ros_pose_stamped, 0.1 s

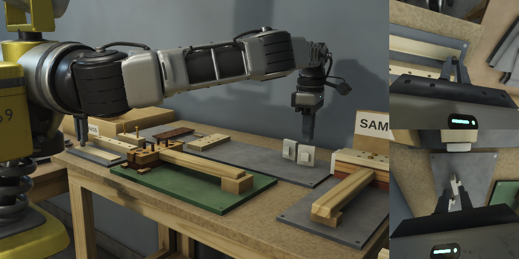R 599 -311 949, 0 0 -100, -98 -21 0, 25. L 297 280 903, 0 0 -100, 0 100 0, 14. Base. Camera -303 -725 1220, 72 65 -26, 67 -75 -1
right_pose: {position: {x: 0.5989, y: -0.3108, z: 0.9486}, orientation: {x: 0.779, y: -0.627, z: 0.002, w: 0.000}}
right_gripper: {position: 0.0246}
left_pose: {position: {x: 0.2972, y: 0.2802, z: 0.9032}, orientation: {x: 0.002, y: -1.000, z: 0.001, w: 0.002}}
left_gripper: {position: 0.0141}
base: {forward: 0.0000, left: 0.0000, turn_left: 0.000}

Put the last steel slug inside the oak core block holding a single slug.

right_pose: {position: {x: 0.5989, y: -0.3107, z: 0.9486}, orientation: {x: 0.779, y: -0.627, z: 0.001, w: 0.000}}
left_pose: {position: {x: 0.2978, y: 0.2789, z: 0.9052}, orientation: {x: 0.001, y: -1.000, z: 0.001, w: 0.001}}
left_gripper: {position: 0.0000}
base: {forward: -0.0001, left: 0.0000, turn_left: 0.000}
